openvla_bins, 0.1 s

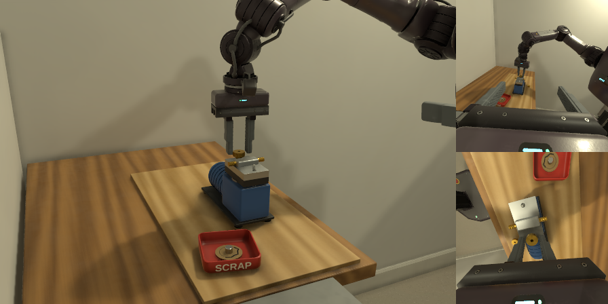R 23 -10 893, -1 94 33, -97 7 -24, 31. L 274 -54 472, -41 -20 89, 91 -20 37, 110. Base. Camera 434, 1 -95 -33

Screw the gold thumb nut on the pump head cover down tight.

128 128 128 129 117 124 45 128 128 128 128 128 128 255 128 128 128
